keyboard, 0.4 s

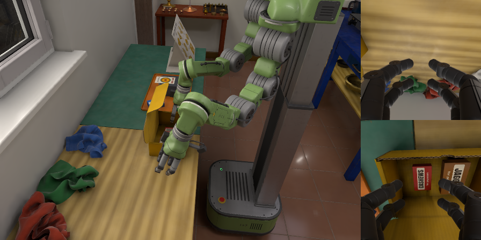R -1 764 994, -17 99 2, -12 0 -99, 57, tips 18 -37 146, 18 36 147, -18 36 146, -18 -36 146. L -39 654 587, -35 93 4, -11 1 -99, 23, tips 19 20 147, 18 -20 146, -18 -20 147, -18 20 146. Base. Camera 877, 1 62 78, 100 -2 0

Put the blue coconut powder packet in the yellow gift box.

R> d7 r9 w66 q3 z18 thumb 0 -9 0 index 0 9 0 middle 0 9 0 ring 0 -9 0
